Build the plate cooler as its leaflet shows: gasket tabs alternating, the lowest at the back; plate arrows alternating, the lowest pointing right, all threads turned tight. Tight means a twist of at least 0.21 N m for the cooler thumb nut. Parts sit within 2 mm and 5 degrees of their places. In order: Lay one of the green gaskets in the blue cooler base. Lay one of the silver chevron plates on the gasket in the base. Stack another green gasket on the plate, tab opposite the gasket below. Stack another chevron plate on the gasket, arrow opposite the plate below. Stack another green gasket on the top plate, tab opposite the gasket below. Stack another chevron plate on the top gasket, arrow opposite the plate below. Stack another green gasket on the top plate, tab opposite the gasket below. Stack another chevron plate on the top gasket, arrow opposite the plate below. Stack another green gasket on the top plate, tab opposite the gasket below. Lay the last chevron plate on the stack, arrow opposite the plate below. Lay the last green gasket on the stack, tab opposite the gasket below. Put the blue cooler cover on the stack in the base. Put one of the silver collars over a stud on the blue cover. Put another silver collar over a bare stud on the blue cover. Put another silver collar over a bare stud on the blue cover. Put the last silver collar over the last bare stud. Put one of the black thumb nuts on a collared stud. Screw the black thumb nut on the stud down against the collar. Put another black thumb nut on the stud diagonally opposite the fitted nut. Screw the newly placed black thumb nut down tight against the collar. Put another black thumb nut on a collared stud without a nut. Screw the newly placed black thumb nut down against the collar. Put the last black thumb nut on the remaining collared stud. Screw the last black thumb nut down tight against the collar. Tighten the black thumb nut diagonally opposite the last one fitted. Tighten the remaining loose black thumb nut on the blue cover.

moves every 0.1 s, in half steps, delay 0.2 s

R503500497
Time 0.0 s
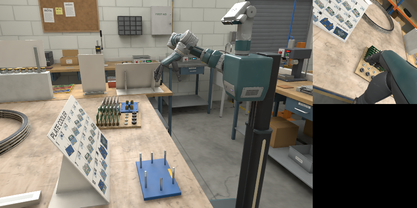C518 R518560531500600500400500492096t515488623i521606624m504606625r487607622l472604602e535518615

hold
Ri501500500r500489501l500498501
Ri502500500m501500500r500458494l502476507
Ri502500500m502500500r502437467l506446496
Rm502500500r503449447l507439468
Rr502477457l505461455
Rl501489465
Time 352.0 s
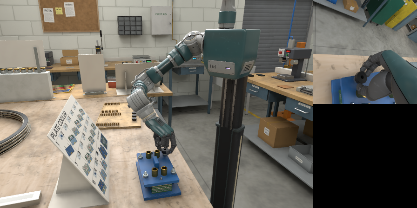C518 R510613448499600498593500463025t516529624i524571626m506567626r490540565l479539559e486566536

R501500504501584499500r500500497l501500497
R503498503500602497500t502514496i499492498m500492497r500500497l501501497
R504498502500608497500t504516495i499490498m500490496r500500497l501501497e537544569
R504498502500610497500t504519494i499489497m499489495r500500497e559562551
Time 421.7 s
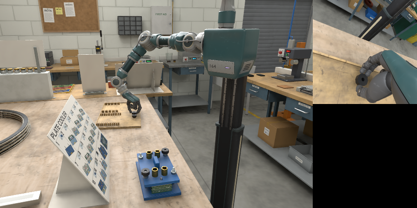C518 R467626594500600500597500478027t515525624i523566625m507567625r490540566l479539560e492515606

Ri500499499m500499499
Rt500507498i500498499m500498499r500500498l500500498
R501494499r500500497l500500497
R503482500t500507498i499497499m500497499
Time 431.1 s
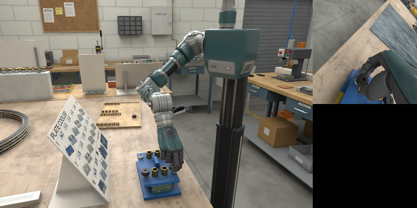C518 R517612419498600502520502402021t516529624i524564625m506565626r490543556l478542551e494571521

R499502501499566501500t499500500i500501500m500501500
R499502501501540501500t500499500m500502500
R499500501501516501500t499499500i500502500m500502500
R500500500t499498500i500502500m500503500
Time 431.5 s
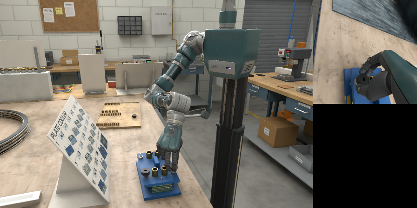C518 R517612418499600501461500408023t517527624i524564625m506566625r490543556l478542551e503579519

Rt499497500i499504500m500504500
Rm500505501
R503498500499490501500
R501496501499464501500
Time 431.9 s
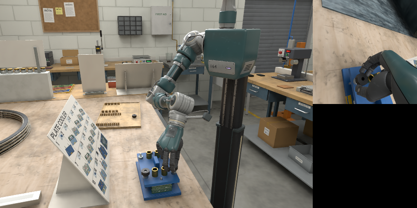C518 R517612419499600501454501411028t516525625i524568626m507568625r490543556l478542551e505580518

R503496503499436501500t500501500i500499500m499501500
R503494503499414501500i501500500m500499500r500499502l500499501
R501496501499400501500t499500500m500498499r500498506l501498505
R501496499499396499500l500499504
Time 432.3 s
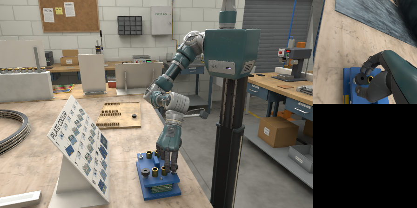C518 R517612419498600501476500403032t516523625i523569626m506572626r490543556l478542551e500577521

R503498497499398499500r500499504
R504498499500400500500i499499499l500500502
R504498499500400500500t500503500i499498499m500498500r500499504l501499504
R506498497500408500500t500506500m500495500
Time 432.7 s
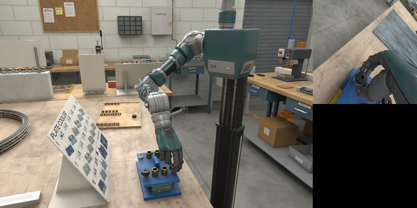C518 R516612419497600501545502411032t515524625i524571626m506570625r490541562l478540555e491567519

R506498497499426499500i501500500m500495500
R504498502499478499500t500502500i501500500m500499500
R503498503500534500500t499506498i500497500m500498499
R501498504500574500500t499516495i499492499m500494497r500500497l500500498
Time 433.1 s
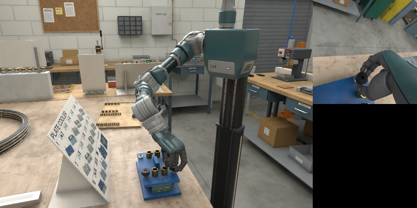C518 R516612418498600500589502455026t516528625i524570625m506567626r490540566l479539559e492560507

R503498503499592499500t502522492i498488497m500488495e495536559
R504498502499600499500t503521492r500500497l501500497e528566556
R504498502499604499500t504521492i498486496m499487495r500500497e551576543
R504498502499608499500m499487495l501501498
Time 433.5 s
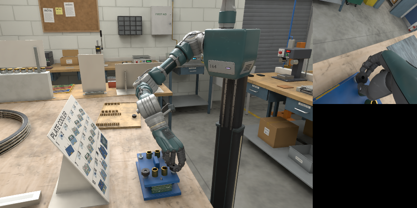C518 R516612419498600500564501423021t514532623i524569625m506566625r490540564l478539558e491565516

R504498502500608500500t505520493i498488497l500500498
R503498500500600500500t502510497i499494499m500494498l500500499
R503498500500584500500t499500500i499500500m500501500r500500501l500499501
R503496500499540501500t499499500i500501500m500502500
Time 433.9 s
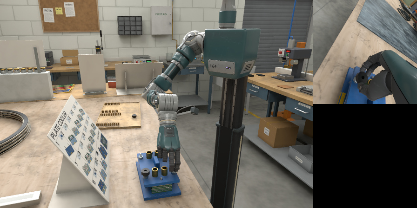C518 R517612419499600500495500400020t514532623i524569625m506565625r490540561l479540555e501578523

R501498499500484503500t500499500i500502500m500502500l500500501
R499498499500436503500t501499500i500502500m500502500
R499498499501408501500i500502500
R500498497500396500500t499500499i500501500
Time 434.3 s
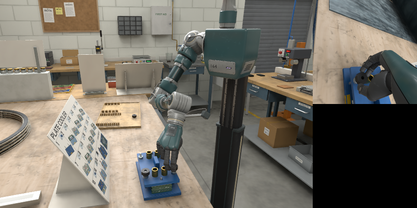C518 R517612419498600500472500404025t514529624i524570625m506567625r490540562l479539556e504580522

R503498497500394500500
R503498497499394501500t500497500i500499500r500500501l501500501
R503498497500394500500t501496501i500498500m500501500r500500502l500500502
R506498497499398499500t501501501i500499500m500496500r500500504l500500504
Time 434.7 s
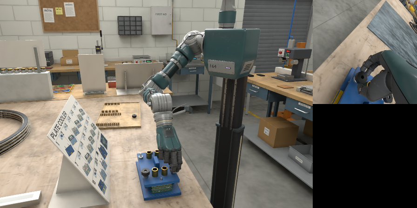C518 R516612419497600501534502406026t514529623i524572625m506569625r490540562l478539556e495572521

R507498499499412499500m500501500
R506498500500450500500t500504500m500501500
R503498500500506500500t501504499i499496499m500498499l501500500
R501500501500556500500t501513496i499491498m500492498r500500498l501500498
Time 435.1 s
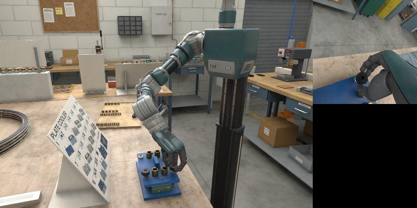C518 R516612419498600499587501450026t515528624i524571625m506567625r490540566l478539559e494564509

R501500504500588500500t502522492i499487497m500488496r500500497l501500497
R504498504499602499500t503522492i499488497m500489496r500500497e512552563
R504498502499608499500i498487497r500500497l500500497e535566552
R504498502499610499500m499489496r500500497
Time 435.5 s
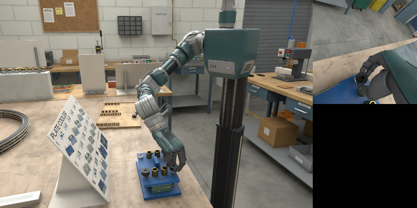C518 R516612419497600500563502422020t514532623i524568625m506566624r490540564l479539558e494569518

R504498502499610499500r500500497l500500498
R504498502499604499500t502513496i499492498m500494498r500500499
R504498502500590500500t500502500i500499500m501499500r500500501l500500501
R503498500501558501500t500499500i500501500m501501500r500500502
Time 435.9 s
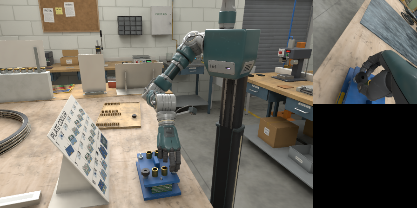C518 R517612419499600500501500400020t515532623i524568625m506565624r490540561l479540555e501579523

R501498499500502503500t500499500i500502500m500502500
R500498500500448503500t500499500i500502500m500502500
R499498499500414503500m500502500
R500498497501398501500i500500499
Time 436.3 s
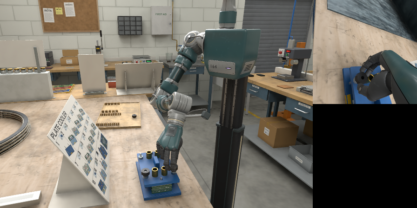C518 R517612419498600500463499407024t514529624i524569625m507567625r490540562l479540556e509584521

R503500497500392500500i500499500m500500499
R503498497500390500500m500499500
R501498499500390500500t500500499i500499500m500499500
R503498497500396500500t501502500i499500500m500498501r500501504l500499503
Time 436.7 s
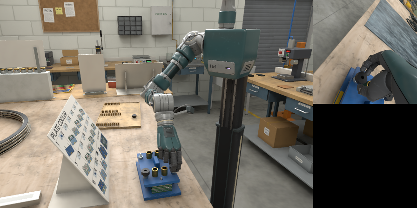C518 R517612419498600501529501404026t514528624i524570625m507569625r490540562l479540556e497574521

R504500499499410499500t501499501i499499500m499501501
R506500500500440500500t501506499i499495499m499498499r500501502l500500502
R506498503500494500500t501515495i499490498m500494497r500500498l501501498
R501498501500546500500t500521493i499489497m500490496
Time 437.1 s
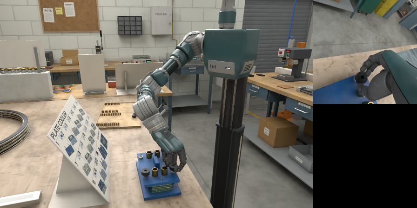C518 R516612419498600500585501448026t515529624i524571626m506568625r491540565l479539559e495565509

R501498501499584499500t500516495i499493498m500494498r500500497l501501497
R503496503499600499500i499492499m500492498r499500497l500500498e506544562
R501496501499606499500t502517495i499491498l500500498e522552553
R503498500499606499500t502519493i498489497m500489496r500500497l500500498
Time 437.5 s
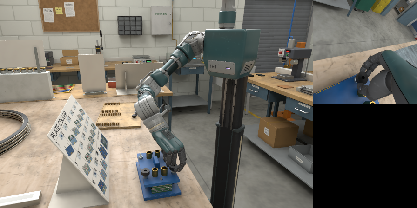C518 R516612419498600500566501425022t514531623i524568625m506568625r491540563l479540556e494570518

R503498500500606500500t503522492i498488496m499488495l500501498
R503498500500604500500t502517495i498491498m499491497
R501498501500594500500t501506499i500497500m500497500r500500501l500500501
R501498501500572500500t500499500i500501500m501501500
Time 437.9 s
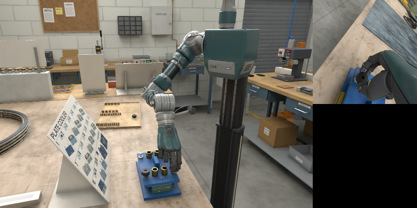C518 R517612419498600500506500400021t515531624i524568625m506567625r490540560l479540554e500578523

R500498500499518501500t500499500i500502500m501502500
R500498500500462503500t500499500i500502500m500502500
R499498499500422503500t500499500i500502500m500502500
R499500499501402501500t499500499i500501500m500501500
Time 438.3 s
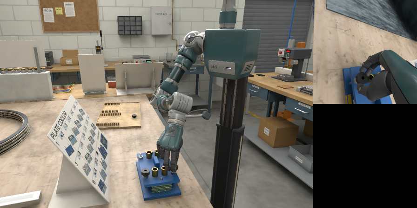C518 R517612419499600500461499408025t515529624i524569625m507569625r490540561l478540555e509584521

R501500499501392501500i500499500m500499500
R503498497500390500500t500497500m500499500r500500502l500500502
R503498497500390500500l500499502e477452455
R504498499499394499500t501499501i499499500m500498500r500500505l501499505
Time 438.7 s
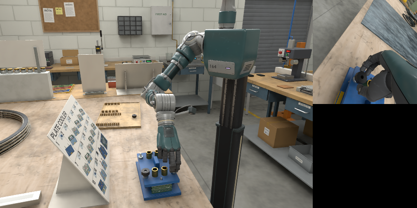C518 R516612419497600501523501403027t514528624i524571626m507570625r490540561l478540555e497575522

R507498499499406499500t500503501m500495500
R506500500500424500500
R504500502500454500500t500501500i500497500m500499500
R504500502500480500500t500508498i499494499m500497499r500500499l500500498
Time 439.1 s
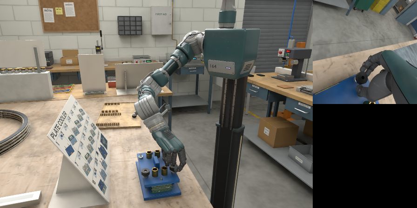C518 R516612419498600500582502443028t515526624i524571626m507568625r490540565l479539559e495566511

R501500501t500517494i499490497m499493496r500500497
Rt501523491i498487496m499489495l500500497
R503498500500504500500r500500497l501500497
R503496500500524500500t501522492i498486496m500488496r500500497
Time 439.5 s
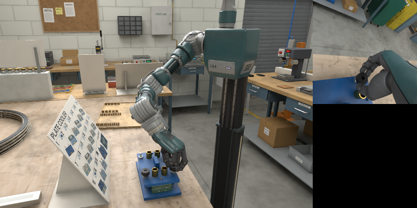C518 R516612419498600499592501462022t516530624i524568625m506566625r490540565l479539558e496563506

R503496500500552500500l501501498
R501496501500578500500t501516495i499490497m500492497r500500497l500500498
R501496501499596499500t501515496i499491498l500500498
R501496501499604499500t502516495i499490498m500492497r499500497l500500498
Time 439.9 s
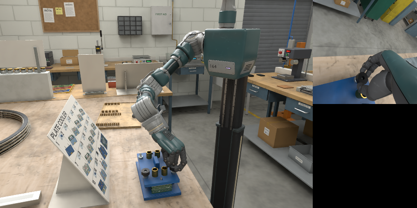C518 R517612419498600500584502446020t515531624i523568625m506565625r491540561l480539555e495566510

R501496501499604499500t502519493i499488497m500490496l500501498
R503496503499604499500t502521492i498486496m500489496r500501498
R504498502499606499500t502519493i498488496m500490496r500501499
R504498502500596500500t501508498i499495499m500496499
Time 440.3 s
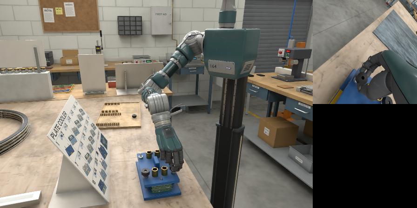C518 R517612419498600500529501404020t516531624i524568626m506565625r490540558l479540553e496573521

R501496501500580500500t500499500i500501500m500501500r500499501l500499501
R501496501501534501500t500499500i500501500
R500498500501478501500t500499500i500502500m500502500
R500500500500432503500t500498500i500502500m500502500
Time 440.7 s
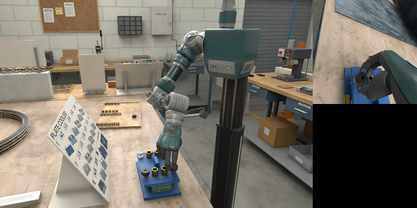C518 R517612419499600500463499407022t516530624i524568626m506566625r490540558l479540552e507582521

R501500499500406503500t500498500i500503500m500503500
R501498499501394501500i500502500m500501500
R502498496500392500500
R503500497500394500500t500498500i500498500r500500503l500500502
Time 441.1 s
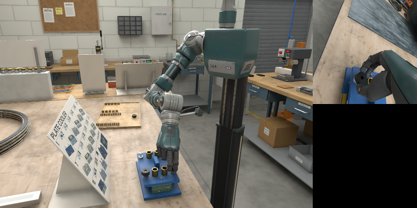C518 R517612419497600500498500400027t515527624i524571626m506568625r490540558l478539553e500577522

R503500497500394500500t500497500m500501500l501499502
R504498499500400500500t500504500i499494500m500496500r500501507l500500506
R507498499499414499500t500504500i499499499
Rm500496500
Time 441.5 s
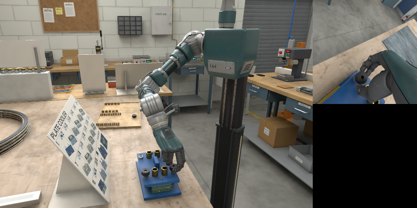C518 R516612419497600500567502426029t515526624i524571626m506569625r490539561l479539555e493566515

R503498503501512499500t500502499i500496499m500499499
R501500504501560499500t500512497i499491499m500496498r500500498l501500498
R501500504500590500500t501520493i499487497m500491496r500500497
R503498503499602499500t503522493m500490496l501501497e514552561
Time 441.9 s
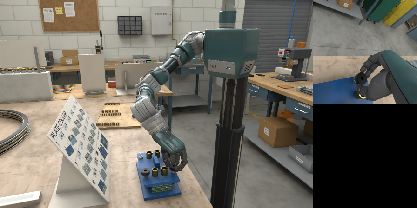C518 R516612418498600500587502451024t516528624i523569625m506566625r490540566l478539559e494563509

R503498503499606499500i498487497m500489496r500500497l501500497e535564549
R504498502499608499500r500500497l500500498
R504500502500608500500t504520493l500500498
R504500502499602499500t502513496i499492498m499493498
